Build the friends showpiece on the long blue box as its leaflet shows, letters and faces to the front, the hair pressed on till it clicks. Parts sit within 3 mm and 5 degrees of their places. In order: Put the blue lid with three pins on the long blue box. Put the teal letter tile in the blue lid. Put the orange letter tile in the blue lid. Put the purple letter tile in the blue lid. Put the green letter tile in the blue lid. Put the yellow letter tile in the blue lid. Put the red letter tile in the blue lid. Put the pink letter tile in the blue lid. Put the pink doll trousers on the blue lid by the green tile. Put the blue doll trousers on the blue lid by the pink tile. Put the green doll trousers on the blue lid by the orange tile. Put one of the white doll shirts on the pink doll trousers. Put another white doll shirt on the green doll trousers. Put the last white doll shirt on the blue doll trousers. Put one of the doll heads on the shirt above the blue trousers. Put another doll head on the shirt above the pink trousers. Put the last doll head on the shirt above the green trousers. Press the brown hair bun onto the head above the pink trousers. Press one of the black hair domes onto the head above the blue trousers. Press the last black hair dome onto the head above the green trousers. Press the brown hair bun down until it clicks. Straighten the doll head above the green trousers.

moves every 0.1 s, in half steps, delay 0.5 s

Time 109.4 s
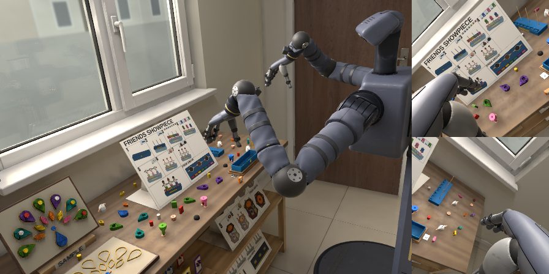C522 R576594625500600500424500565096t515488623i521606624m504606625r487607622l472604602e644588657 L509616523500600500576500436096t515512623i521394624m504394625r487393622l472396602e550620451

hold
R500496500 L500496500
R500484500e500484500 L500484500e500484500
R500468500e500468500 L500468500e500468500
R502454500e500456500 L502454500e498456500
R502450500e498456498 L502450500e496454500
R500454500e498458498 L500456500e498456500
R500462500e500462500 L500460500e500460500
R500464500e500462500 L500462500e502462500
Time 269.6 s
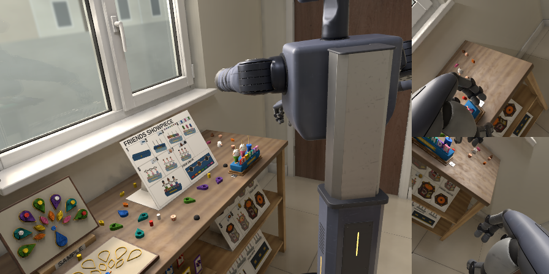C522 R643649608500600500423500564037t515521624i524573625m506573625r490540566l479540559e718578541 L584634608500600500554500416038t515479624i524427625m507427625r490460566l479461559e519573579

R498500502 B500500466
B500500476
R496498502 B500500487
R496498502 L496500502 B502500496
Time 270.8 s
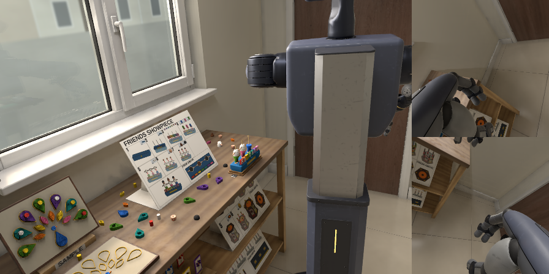C522 R679648590500600500447500585037t515521624i524573625m506573625r490540566l479540559e731578504 L624633608501600501526500403038t515479624i524427625m507427625r490460566l479461559e553573601

B562500500
B557500500
B550500500
B540500500
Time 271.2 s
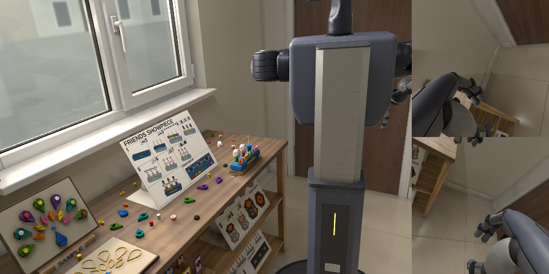C522 R687649612500600500447500585037t515521624i524573625m506573625r490540566l479540559e738578525 L631634630500600500526500403038t515479624i524427625m507427625r490460566l479461559e560573622

B528500500
B515500500
B505500502
B500500510
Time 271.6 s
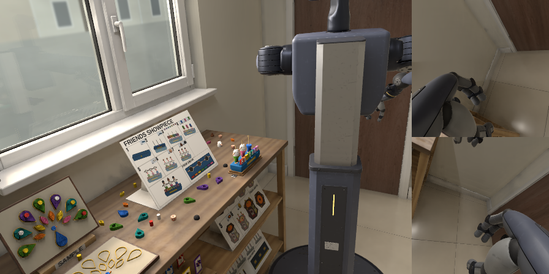C522 R695649637500600500447500585037t515521624i524573625m506573625r490540566l479540559e746578550 L639634656500600500526500403038t515479624i524427625m507427625r490460566l479461559e568573647

L498498496 B499500522
R498500502500498500500 B499500535
L496502504 B500500546
R496500504 B500500555
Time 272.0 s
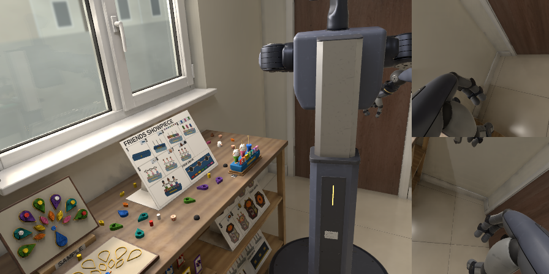C522 R699649650500600499447500585037t515521624i524573625m506573625r490540566l479540559e749578563 L643634668500600500526500403038t515479624i524427625m507427625r490460566l479461559e572573660

L496500500 B500500563
B500500570
L498500500500498500500 B500500575
B500500578
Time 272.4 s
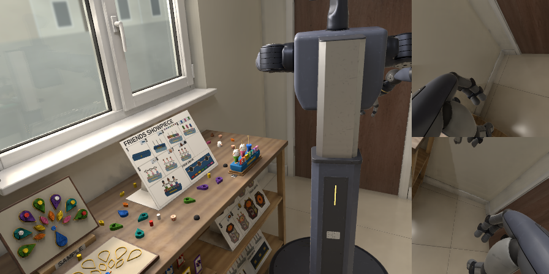C522 R693649654500600500442500581037t515521624i524573625m506573625r490540566l479540559e748578570 L636634669500600500531500405038t515479624i524427625m507427625r490460566l479461559e565573657

B500500579
B500500579
L500498498 B500500577
B500500573
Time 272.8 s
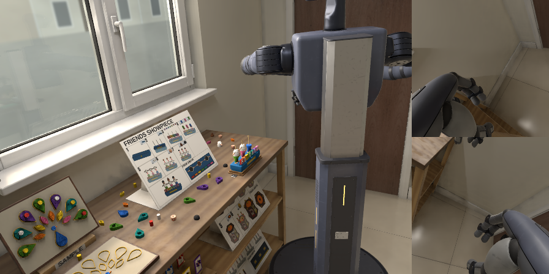C522 R671649667500600500428500569037t515521624i524573625m506573625r490540566l479540559e741578595 L613634671500600500548500412038t515479624i524427625m507427625r490460566l479461559e545573646

B500500567
B500500560
B500500551
B500500541
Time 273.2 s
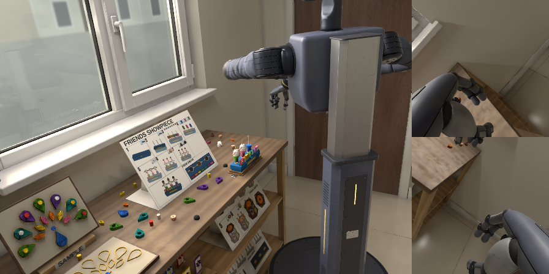C522 R641649677500600500414500550037t515521624i524573625m506573625r490540566l479540559e726578623 L583634668500600500568500426038t515479624i524427625m507427625r490460566l479461559e524573628

R502500500 L502500500 B500500530
L504500500 B500500518
R504500500
L504500500500502502500
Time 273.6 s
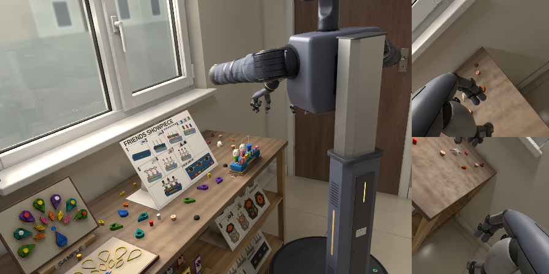C522 R614649680500600500405500532037t515521624i524573625m506573625r490540566l479540559e708578645 L559634659500600500581500442038t515479624i524427625m507427625r490460566l479461559e509573608

hold
L500498500500500500500
hold
L498500500
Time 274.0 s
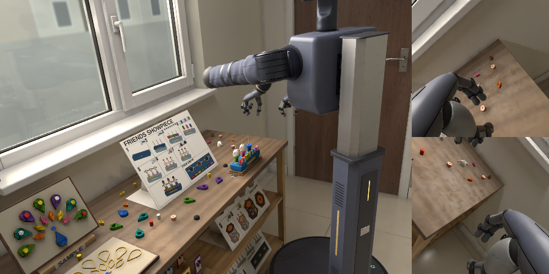C522 R601649679500600500403500522037t515521624i524573625m506573625r490540566l479540559e698578653 L549634653500600500586500450038t515479624i524427625m507427625r490460566l479461559e503573598

hold
hold
L496502500500498500500t500501500i500499500m499498500
L474514505496490500500t500503500i500497500m499497500
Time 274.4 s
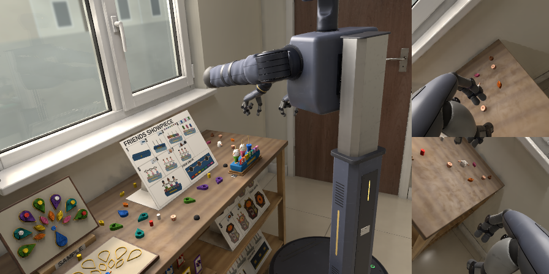C522 R601649679500600500403500522037t515521624i524573625m506573625r490540566l479540559e698578653 L549634653500600500586500449038t515479624i524427625m507427625r490460566l479461559e504573598

L447530511492478502500
L421546516490462501500m500498500
L403558519490450499500
L395566516492442500500e504532492
L393570512498436500500e508532494
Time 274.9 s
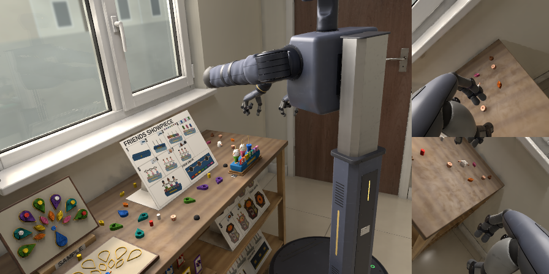C522 R601649679500600500403500522037t515521624i524573625m506573625r490540566l479540559e698578653 L549634654500600500586500450038t515480624i524427625m507427625r490460566l479461559e504573598

L399572510506434502500e514534497
L407572511510438505500
L427562510510450507500
L449546509510464507500
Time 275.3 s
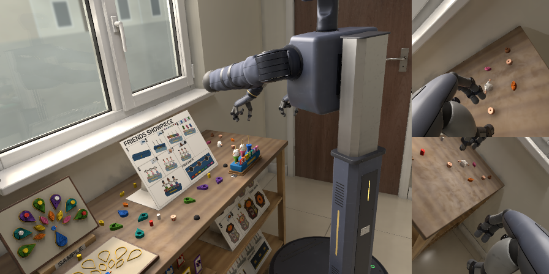C522 R601649679500600500403500522037t515521624i524573625m506573625r490540566l479540559e698578653 L533643656501600493596498474043t514482624i524424625m506424625r490460566l479461559e503578596

L476522507506482506500
L492506502
hold
L500500500502500500500
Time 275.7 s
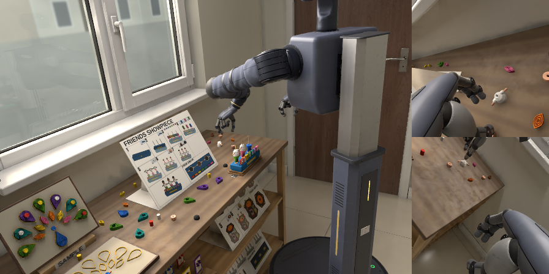C522 R601649679500600500403500522037t515521624i524573625m506573625r490540566l479540559e698578653 L512659659503600496598498521043t515482624i524424625m506423625r490460566l479461559e506585595

hold
hold
L496520504500498500500
L492542508500496500500
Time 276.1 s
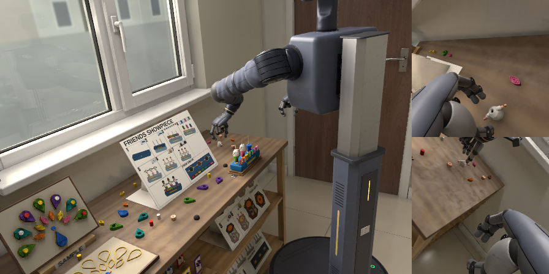C522 R601649679500600500403500522037t515521624i524573625m506573625r490540566l479540559e698578653 L504665660500600499593500537044t515482624i524424625m506423625r490460566l479461559e510589597

L496550508500496500500
L500542504
L500524500
L500508498
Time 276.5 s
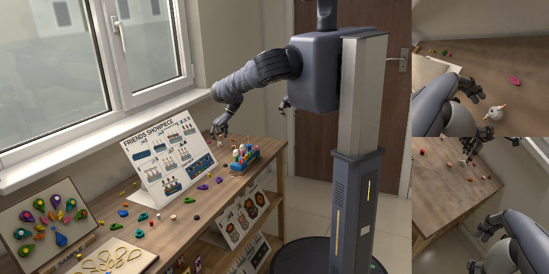C522 R601649679500600500403500522037t515521624i524573625m506573625r490540566l479540559e698578653 L504665660500600500593500537044t515482624i524424625m506423625r490460566l479461559e510589596

hold
hold
Lt500496500i500504500m500504500
Lt500488500i500511500m500512500
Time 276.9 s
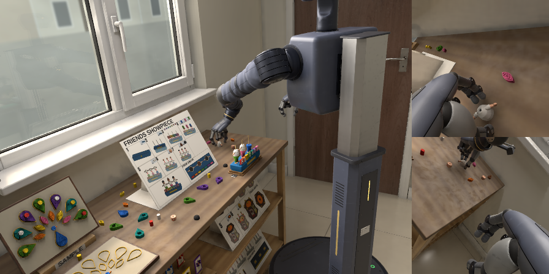C522 R601649679500600500403500522037t515521624i524573625m506573625r490540566l479540559e698578653 L503674662500600500592500539044t515482624i524424625m506423625r490460566l479461559e517593599

Li500511500m500512500
Lt501499500i500501500m500501500
Lt501495499i500502500m500502499r500500499l500499499
Lt501500500m500501500l500499500
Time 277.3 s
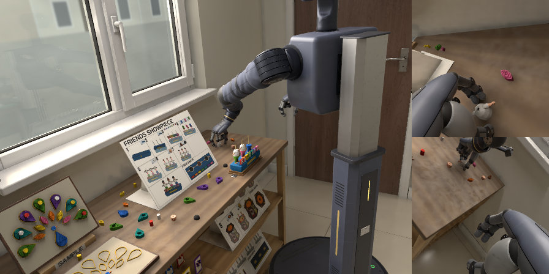C522 R601649679500600500403500522037t515521624i524573625m506573625r490540566l479540559e698578653 L503675661500600500592500539043t515482624i524424625m506423625r490460566l479461559e518594599

Lt500495499i500504499m500505499
Lt500492498i499505499m500506498r500500497l500500498
L500498500t501488497i499506499m500507498l501500497
L500492500i499505499r500500497
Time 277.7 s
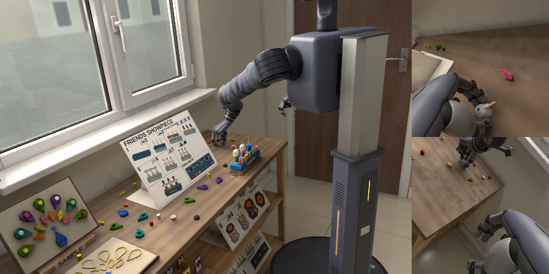C522 R601649679500600500403500522037t515521624i524573625m506573625r490540566l479540559e698578653 L503675661500600500592500539026t515474624i524432625m506432625r490460566l479461559e518594599

L500484500t501489497i499505499m500507498r500500497l501499498
L500478500t501489497i499506498l501499498
L500476500m500508498r500500497l500500498
L500484498t500491498i500505499m500506498r500500497l500500498
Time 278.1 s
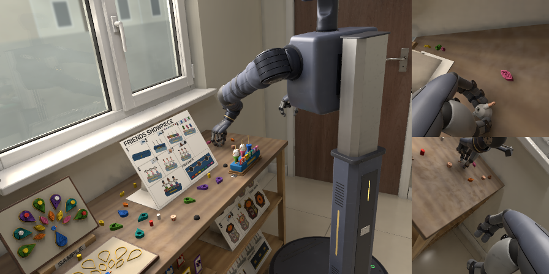C522 R601649679500600500403500522037t515521624i524573625m506573625r490540566l479540559e698578653 L503675661500600500592500539020t515470623i523436625m506435625r490460564l478461558e518594598

Lt500492498i500503499m500505498l500500498
Lr500499498l500499498
Lr500499498l500499498
L504498498500502502500
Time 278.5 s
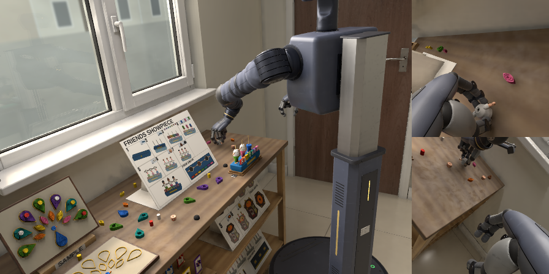C522 R601649679500600500403500522037t515521624i524573625m506573625r490540566l479540559e698578653 L503672662500600500592500539019t515470624i523437625m506436625r490460561l479460555e516593598

L517486487499514510500e480490493
L532474472501526518500t501492498r499499499l500499499e461484482
L542462456505538520500e446480471
L549456447505544518500t501490497m499506498r499498499
